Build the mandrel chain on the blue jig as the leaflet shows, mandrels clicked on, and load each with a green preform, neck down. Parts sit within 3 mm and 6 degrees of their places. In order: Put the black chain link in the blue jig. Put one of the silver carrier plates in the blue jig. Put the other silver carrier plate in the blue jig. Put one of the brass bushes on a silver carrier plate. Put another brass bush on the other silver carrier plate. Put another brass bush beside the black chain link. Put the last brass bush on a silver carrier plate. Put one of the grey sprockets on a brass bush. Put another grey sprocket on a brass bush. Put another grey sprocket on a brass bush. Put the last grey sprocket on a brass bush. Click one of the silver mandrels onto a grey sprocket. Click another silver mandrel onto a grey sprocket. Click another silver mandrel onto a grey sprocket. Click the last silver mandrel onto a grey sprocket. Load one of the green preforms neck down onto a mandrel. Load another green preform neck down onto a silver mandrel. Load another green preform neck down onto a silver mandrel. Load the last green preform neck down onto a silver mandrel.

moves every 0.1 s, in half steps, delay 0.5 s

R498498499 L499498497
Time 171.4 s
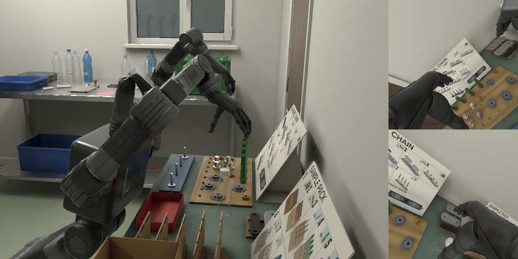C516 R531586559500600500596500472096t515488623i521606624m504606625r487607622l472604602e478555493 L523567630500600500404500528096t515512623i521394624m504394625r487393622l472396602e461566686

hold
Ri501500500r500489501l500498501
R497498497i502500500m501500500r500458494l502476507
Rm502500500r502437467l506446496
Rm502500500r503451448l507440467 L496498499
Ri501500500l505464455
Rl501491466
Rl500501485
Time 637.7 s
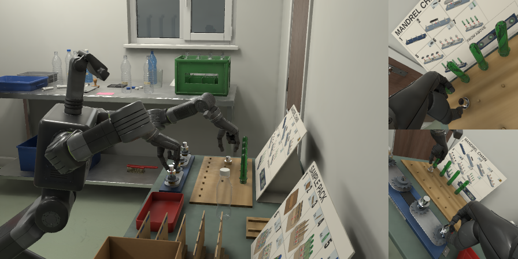C516 R482631595511599501597489522008t517530624i517559626m507545563r490543556l478541551e461567512 L539634658501600500401501512024t516480624i515426625m506457574r490460566l478461559e455615703

R496522501t502520493i502481493
R496528499
R499530497
R501530498t501518494i503478491
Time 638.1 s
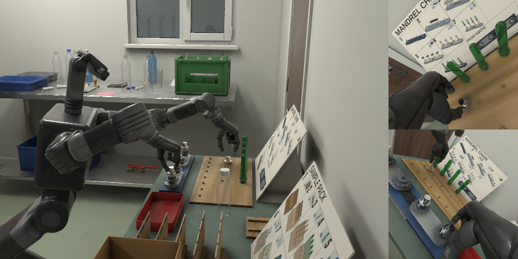C516 R482632595511599501597489522007t517530624i517559626m507545563r490543556l478541551e461567512 L539634658501600500401501512024t516480624i515426625m506457574r490460566l478461559e455615703

R501532496
R501532496
R501530496
R501518496
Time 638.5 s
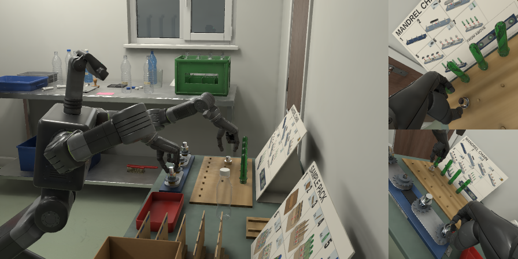C516 R482633595512599501597488522006t515532623i516561626m507545563r490543556l478541551e462568512 L539634658501600500401501512024t516480624i515426625m506457574r490460566l478461559e455615703

R501504496
R501492496
R499484496
R497484497
hold
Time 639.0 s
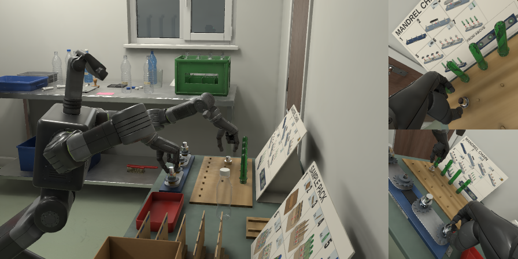C516 R482633595512599501597488522006t515532623i515561626m507545563r490543556l478541551e462569512 L539634658501600500401501512024t516480624i515426625m506457574r490460566l478461559e455615703

hold
hold
hold
Rt500509498i502489497 L496520499t500495500i500505500
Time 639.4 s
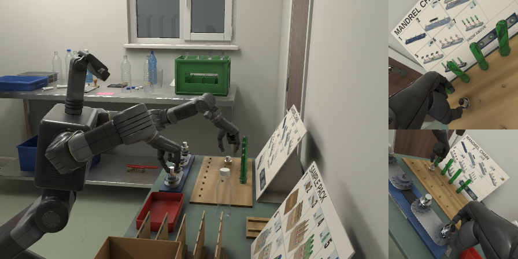C516 R482632595510599501597490522007t516531624i515560626m507545563r490543556l478541551e462568512 L540635658500600500401500512024t516480624i515426625m506457574r490460566l478461559e455616703

R498490499t500499500i500499500 L496540501
R498492499i500501500 L496548501i500505500
R498492499t500498500e497494497 L498538499t500496500i500505500
R499478497t500498500i500501499e489488495 L498522499i500505500
R503460499t500497500i499501499e483482493 Lt499496500i500506500
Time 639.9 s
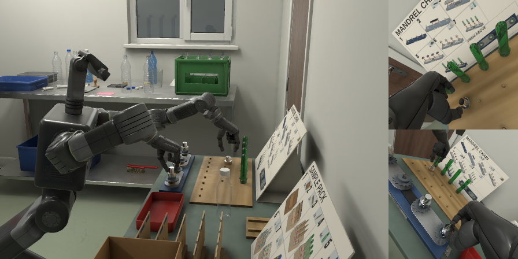C516 R482632595511599501597490522007t516531624i515561626m507545563r490543556l478541551e462568512 L539634658501600500401501512024t516480624i515426625m506457574r490460566l478461559e455615703

R513452504t500492500i499510499m500499504r500499502l500500502 Lt499496500i500506500
R529454509501500503500t500490501i500512500r500498506l500499503 Lt499496500i500506500
R548464513t500493501i500509500m499499508r500499505l501498506 Lt500496500i500501500
R562472515499500504500t500497500m499499507 L500500500t501497499i501506498
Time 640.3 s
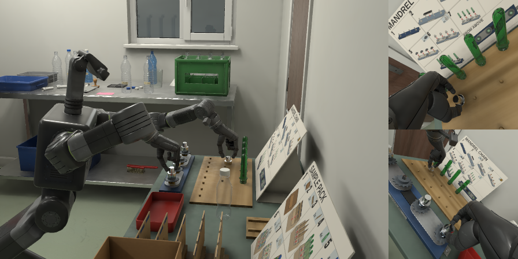C516 R482631595511599501597489522010t515529624i515563626m507545563r490543556l478541551e460566512 L539643658501600500401501513014t516474624i515433626m506457574r490460566l478461559e453620704

R568480517m500500506r500500502l500500503 Lt501490497i502512496m500500498r500500498l501500498
R570482517499500502500m500500502r500500502l500500502e515502519 Lt502484495i503518494m500500497r500500497
R570486517501500503500i500499500m500500502r500500502e516504522 Lt502483495i503517494m500500497r500500497l501499497
R570486517501500503500m500500501r500500502e519506527 L496494499t501483494i503517494m500500497r500500497
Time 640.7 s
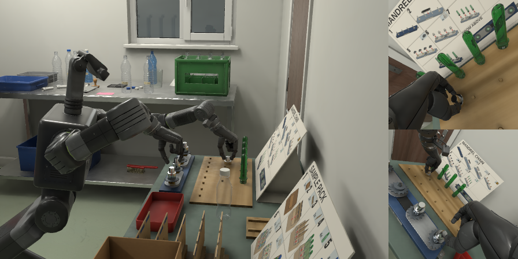C516 R486622596510599501597490522023t515520624i515573625m507544566r490541560l478541554e459564511 L539643658501600500401501513008t515470625i515437626m506457574r490460566l478461559e453621704

R570490517l501500501e520508529 L498478499m500500497r500500497l501500498
R572490518499500502500 L492460498m500500497r500500497l500500498
R571490515r500499501 L467456492500496500500m500500497r500500497l500500498
R571488514501500503500 L436460484500494500500
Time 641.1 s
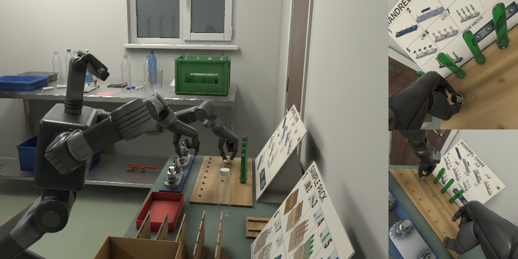C516 R501618599508600500597493522025t515519624i515575625m506543573r490541563l478539558e462565515 L539644658501600500401501512007t515469624i516439625m507456572r490460564l479461558e453620704

R571488514r500499501 L414464480500492500500t502483495m500500497r500499497l500499498
R570490511499500502500 L407464476500492500500e484492526
R572490510499500502500 L405464475500492500500m500500497l500499498
R573490508 L405464475500492500500
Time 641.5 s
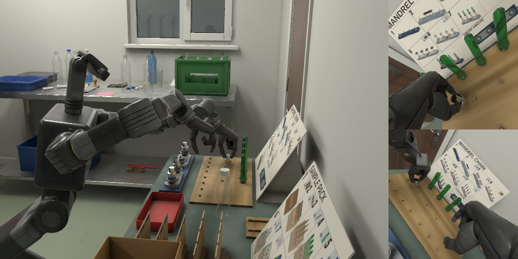C516 R516616603505600500597495522025t515519624i515575625m506543574r490541565l479539559e466567522 L538639658501600500401501512006t515469624i516439626m507456568r490460560l479460555e453618705

R571490507501500503500 L407464476499490502500m500499498r500499499l500499499
R569492507 L405464475499490502500e498480506
R559498506 L404466472499492502500e496458513
R543504503 L408476474499492502500e492440519
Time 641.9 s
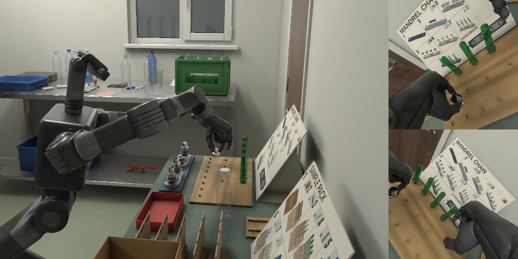C516 R529615605503600500597497522025t515519624i515575625m506543574r490540566l479539559e469569527 L524633654501600500400501507006t515469624i516439626m507456565r490459557l478459552e450618709

R523504501 L423502478501492503500e487444521
L448524486e489474515
L471522493499498502500e493496508
Le497502503
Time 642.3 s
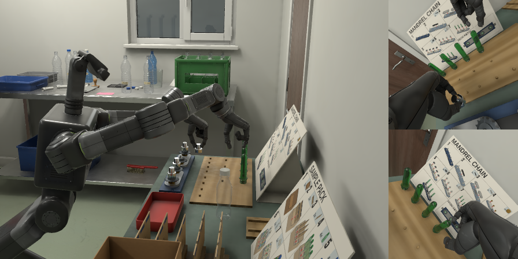C516 R546613607500600500597500522025t515519624i515575625m506543574r490540566l479539559e474573539 L502626649502600500400502500007t515469624i516439626m507455562r490458556l478458551e448613713

hold
hold
hold
L499498497
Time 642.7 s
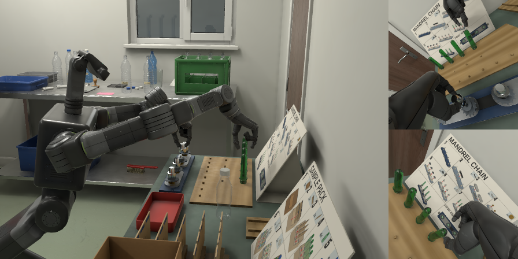C516 R550614608501600501597499522025t515519624i515575625m506543574r490540566l479539559e475574541 L490626645501600501400501496007t515469624i516439626m507455562r490458556l478458551e446606716

hold
L501500498
hold
L498498499
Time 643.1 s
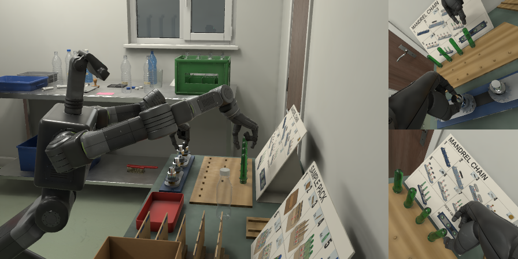C516 R550614608501600500597499522025t515519624i515575625m506543574r490540566l479539559e475574541 L488628645501600500400501495007t515469624i516439626m507455562r490458556l478458551e446606717

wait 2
Lt503483495r499499499
hold
L501498498
L501500498
L498504499
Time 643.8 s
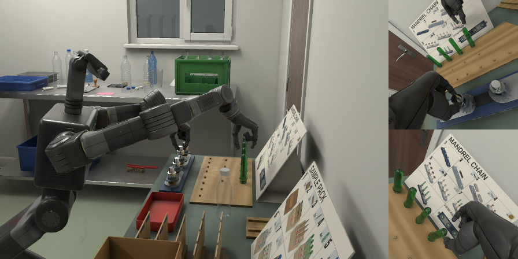C516 R550614608501600501597499522025t515519624i515575625m506543574r490540566l479539559e475574541 L489628645500600500400500495007t515469624i516439626m507455562r490458556l478458551e446606717

L498506499
L498506499
L498506499
L498506499
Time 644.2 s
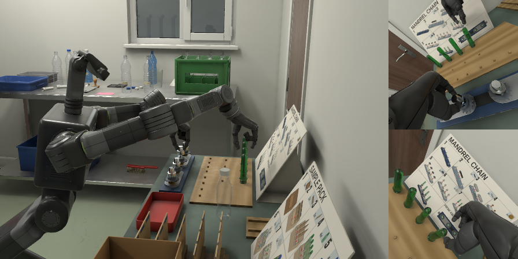C516 R550614608501600501597499522025t515519624i515575625m506543574r490540566l479539559e475574541 L489628645500600500400500495007t516469624i516439626m507455562r490457556l478458551e446607716

L498506499
L498506499
L498504499
hold
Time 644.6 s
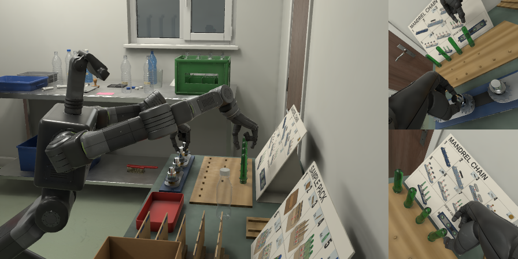C516 R550614608501600501597499522025t515519624i515575625m506543574r490540566l479539559e475574541 L489630645500600500400500495007t516469624i516439626m507455562r490457556l478458551e446607717

hold
L498512499t501481494i502519493
L498522499t502480493
L498528499i503519493
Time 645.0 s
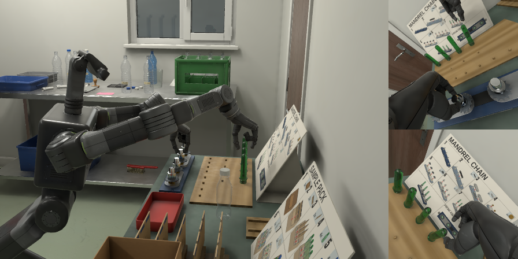C516 R550614608501600501597499522025t515519624i515575625m506543574r490540566l479539559e475574541 L489632645501600500400501495007t516469624i516439625m507455562r490457556l478458551e445609717

L498532499
L498534499t501481494i504520493
L498534499
L496536499
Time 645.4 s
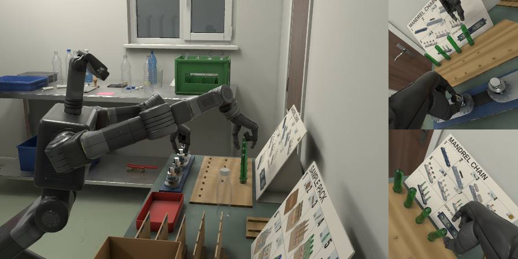C516 R550614607501600501597499522025t515519624i515575625m506543574r490540566l479539559e475574541 L489632645501600500400501495007t516469624i515440625m507455562r490457556l478458551e445609717

L498532499
L499520497
R503498499 L499506497
L499496497
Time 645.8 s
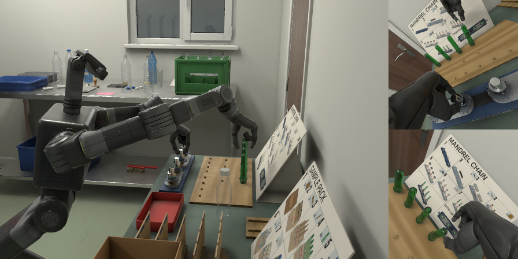C516 R550614608501600501597499522025t515519624i515575625m506543574r490540566l479539559e475574541 L489633645503600499400503495007t516469624i517439626m507455562r490457556l478458551e445610717

L497486497
hold
R494494498500500500500 L497488497
L497488497
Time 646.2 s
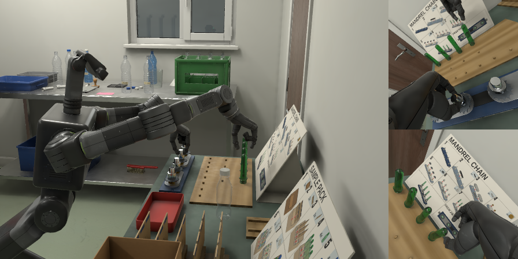C516 R550614608501600500597499522025t515519624i515575625m506543574r490540566l479539559e475574541 L489633645501600500400501495007t517469624i518440626m507455562r490457556l478458551e445610717

hold
hold
L499492497t501490497i500510496
L499494497t501500500i500501500
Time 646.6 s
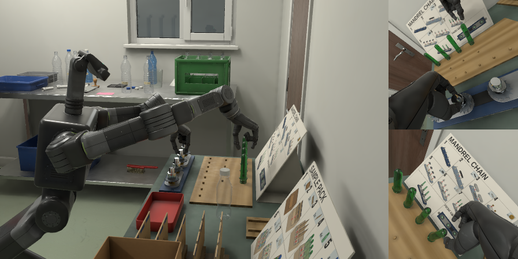C516 R551614608501600500598499522025t515519624i515575625m506543574r490540566l479539559e475574541 L489632645500600500400500495007t517469624i518440626m507455562r490457556l478458551e446609717

Lt500501500i500499500
R499500497 L498494499t500501500i500498500
L498480499t500502500i500498500e503482499
L504464499t500502500i500498500e502460501
L532462499501508498500t500507500i499492500m500501504r500501504l501502502e500458500
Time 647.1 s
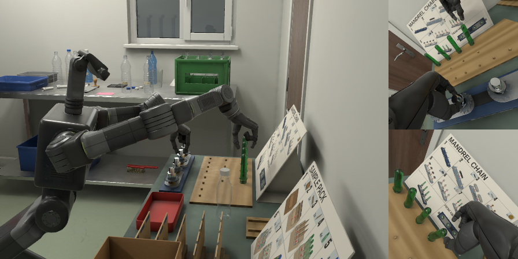C516 R550614608501600500597499522025t515519624i515575625m506543574r490540566l479539559e475574541 L489632645501600500400501495008t516470625i518439626m507455562r490457556l478458551e446609717

L565468501501516498500t499510500i498489499m500501506r500501503l501502503e504474495
L587472502501520498500t499507500m500500506r500502506l501502506e510490486
L598470501501522498500m500500506r500501504e517492480
L598468501499524497500i499499500m499500506
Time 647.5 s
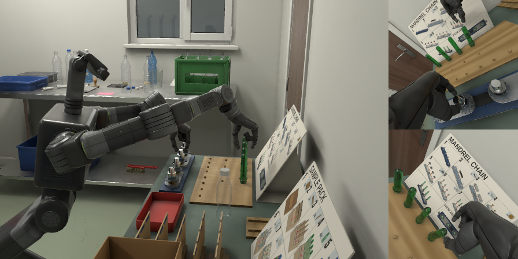C516 R551614607501600500598499522025t515519624i515575625m506543574r490540566l479539559e475574541 L489628645501600500400501495012t516472625i518436626m507455562r490457556l478458551e446605717

L598468501499524497500r500500502l500500502
L599468499499524496500m500500502r500500502l500500502
L599468499499524496500r500500502
L598468501499522496500r500500502
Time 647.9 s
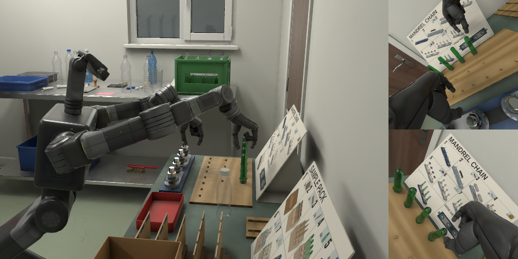C516 R551614608501600500598499522025t515519624i515575625m506543574r490540566l479539559e475574541 L503622645501600500400501506025t515481625i516426625m507456569r490459561l479461556e447601716

L598470501499522496500
L596474500499522496500
L592480499499522496500
L578502499499518496500
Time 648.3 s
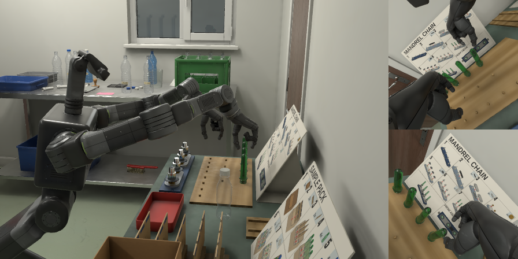C516 R551614608501600500597499522025t515519624i515575625m506543574r490540566l479539559e475574541 L527615646502600499403503525026t515481625i515426625m506456574r490459564l478461559e454599706

L557526499501514496500
L532528499501508498500
L511512499
hold
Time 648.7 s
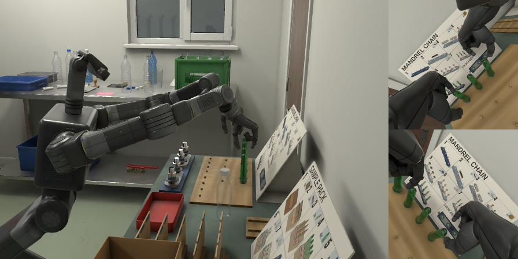C516 R551614607501600500598499522025t515519624i515575625m506543574r490540566l479539559e475574541 L545610646504600498408504538025t515481625i515426625m506456574r490459566l478461559e459596696

hold
hold
hold
hold
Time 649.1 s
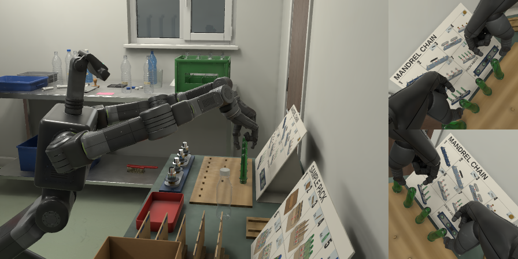C516 R551614607501600500597499522025t515519624i515575625m506543574r490540566l479539559e475574541 L555614646505600498411505546025t515481625i515426625m506456574r490459566l478461559e463594683

L496498501
hold
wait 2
R496524501t500504500i500495500 L497526501t500495500i500505500
R495552503 L497550503t500494500
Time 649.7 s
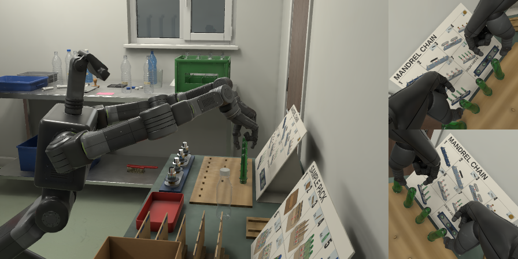C516 R551614607501600500598499522025t515519624i515575625m506543574r490540566l479539559e475574541 L555614646505600498411505546025t515481625i515426625m506456574r490459566l478461559e463594684

R496564501t500504500i500494500 L499562504t500494500i500505500e497534518
R497550501t500503500i500494500 L499548502t500495500i500505500
R496526499t500503500i500494500 L496526499t500495500i500505500
Rt499503500i500494500 Lt500495500i500506500
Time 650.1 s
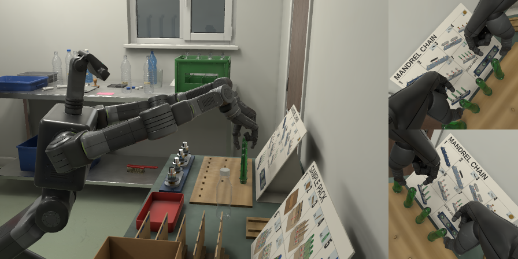C516 R550615608501600500597499522023t515520624i515573626m506543574r490540566l479539559e475574541 L555616646505600498411506546024t515480625i515427626m506456574r490459566l478461559e463595684

R496498499t499504500i500494500 Lt500495500i500506500
Rt500504500i501494500 Lt500498500i500504500
Rt500501500i500497499 Lt500495498i500505498
Rt501505499i501493498m500500499r500500499 Lt500491497i501509497m500500497r500500498l501500498
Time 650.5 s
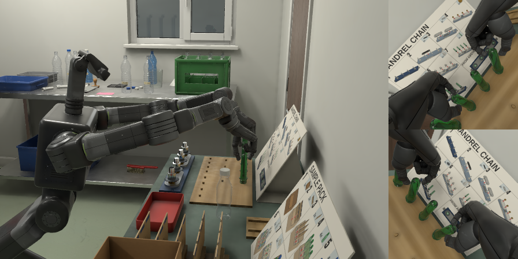C516 R550626608501600500597499522015t515525624i515566626m506543574r490540566l479539559e477579539 L555626647505600498411505546013t515473625i515433626m506456574r490459566l478461559e463601688

Rt501510497i502489496m500500497r500500497l500500497 Lt501487496i502511496r500500497
Rt501513497i502487496 Lm500500497r500500497l501499497
Ri502488496m500500497r500500497 Li502512497m500500497r500500497
R498494499t501514497i502487496m500500497r500500497l501501498 L497494501t501488497m500500497r500500497l501500498
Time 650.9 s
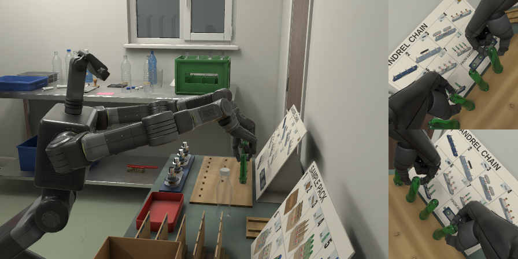C516 R550626608501600500598499522011t515526625i515562626m506543574r490540566l479539559e477579539 L555626647505600498411505546010t515471625i515437626m506456574r490459566l478461559e463601688

R498478499m500500497l501501498 L497478501t501487497m500500497r500500497l500500498
R491460501m500500497r500500497l501501498 L491460501i502512496m500500497l500500498
R462454507500496500500m500500497l500500498 L464456510500494500500m500500497r500499497l500500498
R431460512500490500500m500500497r500501497l500500498 L432460523500486500500m500500497l500499498
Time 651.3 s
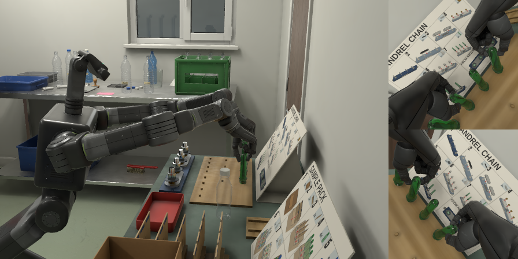C516 R550626608501600500597499522010t515527624i516560625m506544571r490540563l479539557e477579539 L555626647505600498411505546008t515470624i516437625m507456570r490459562l479460556e463601688

R409462518500486500500e478464468 L410464535500478500500m500500497r500499498l500499498
R402460520500484500500m500500497r500501498l500501498 L401462536500476500500
R400460519500484500500 L401462536500478500500m500499498r500499499l500499499
R402462518499486502500 L403462537499478502500e455488566
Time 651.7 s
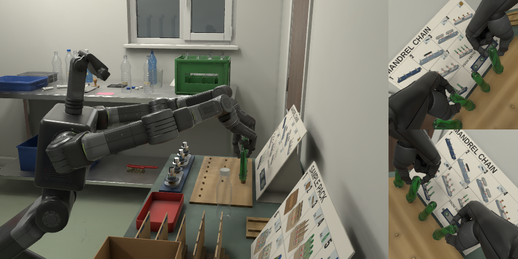C516 R548621608501600500597499523010t515528624i516561626m507544567r490540560l479540554e475576538 L553621647505600498411505544008t515470624i516438625m507456566r490459559l479460553e462599690

R403462516499486502500m500501499r500501499 L403462535499478502500e452482561
R400462517499484502500 L401462534499476502500
R400462517500484500500 L401462534499478502500
R402462518499484502500t502513497r499502499 L403462535499478502500
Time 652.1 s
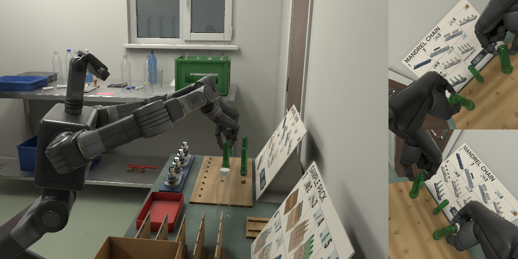C516 R531614612501600500595499532010t515528624i516561626m507544564r490541557l478541552e472570533 L537614654506600499405506532008t515470624i516438625m507456563r490458557l478459552e455599704

R400466519499484502500 L401464536499478502500
R402474518501486503500e482474499 L403474535499478502500
R418500514502488501500 L420498528501480503500
R441520509500492500500 L442520520501486503500
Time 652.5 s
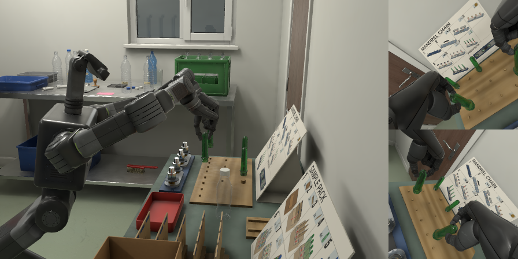C516 R508606616501600500590499543010t515528624i516561626m507545563r490542556l478541551e466563528 L514606662506600499401506514009t515470624i516438625m507455562r490458557l478458551e442596720

R470522503499494502500 L470522510
L489508503499498502500
R499500497 Lt502487496r500499499
hold
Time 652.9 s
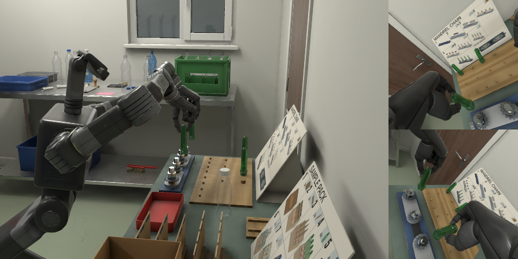C516 R489601620501600501585499552010t516528624i516561626m507545563r490543556l478541551e463558527 L496602670507600500400507499009t515470624i516438625m507455562r490458557l478458551e433594728

hold
hold
hold
L501496496
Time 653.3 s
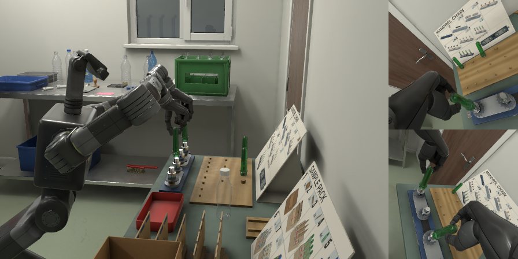C516 R486605621500600500584500554010t516528624i516561626m507545563r490543556l478541551e463558527 L492605671506600500400506496009t515470624i516438625m507455562r490457556l478458551e430596730

hold
R499498496
hold
R499498497
hold
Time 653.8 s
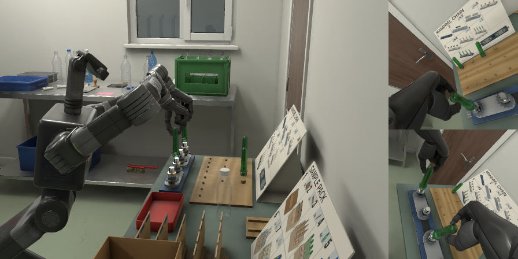C516 R485605620500600500584500554010t516528624i516561626m507545563r490543556l478541551e463558527 L492605671505600500400505496009t515470624i516437625m507455562r490457556l478458551e430596730

L496500499
R501502496 L494502498
R501506496 L494504498
R501508496t500513496 L496506499
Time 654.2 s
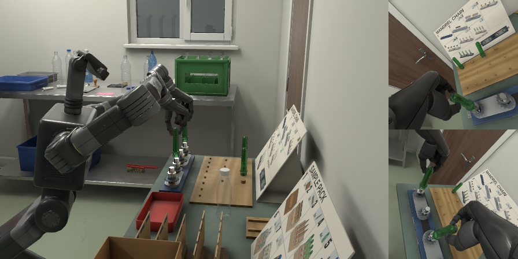C516 R486605620500600500584500554010t516528624i516561626m507545563r490543556l478541551e463559527 L492605671505600500400505496009t515470624i516437625m507455562r490457556l478458551e430596730

R499508497 L498508499
R498508499 L499508497
R496508499 L499508497
R497510497 L499510497
R499510497 L499510497
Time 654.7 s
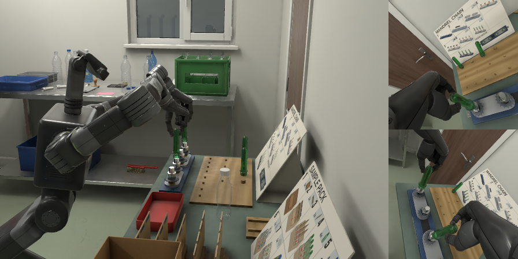C516 R486606620500600500584500554010t516528624i516561626m507545563r490543556l478541551e463559527 L492606671506600500400506496009t515470624i516437625m507455562r490457556l478458551e430596730

R499510497 L499508497
R499508497 L499508497
R499508497 L498508499
R499506497 L498506499
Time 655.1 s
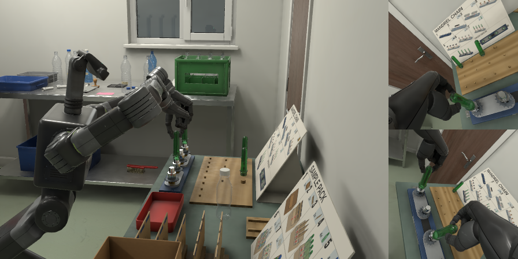C516 R486608620500600500584500554010t515528624i516561626m507545563r490543556l478541551e464560526 L492608671505600500400505496009t515470624i516437625m507455562r490457556l478458551e429597731

hold
hold
hold
R498500499t500506499i501493498 L497498497t501493498i501506498
